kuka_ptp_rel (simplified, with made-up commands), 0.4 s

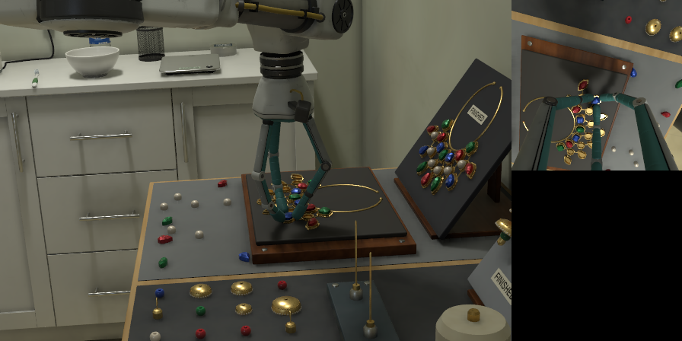R joints 101 30 -107 83 -83 77 64, 585 -75 39, 0 0 -100, -98 22 0, 14, tips 0 -14 199, 11 6 199, -12 7 200. Torso joints 294. Base. Camera 569 -1212 489, -2 95 -32, 100 1 -4

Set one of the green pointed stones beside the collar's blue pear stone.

PTP_REL {A1 1.84, A2 0.96, A3 0.92, A4 5.25, A5 0.34, A6 1.41, A7 -0.47}
GRIP(19.2)
SET_thumb({thumb_x 0.0, thumb_y -1.0, thumb_z 0.0})
SET_index({index_x 1.8, index_y 1.3, index_z 0.1})
SET_middle({middle_x -1.5, middle_y 0.1, middle_z 0.1})
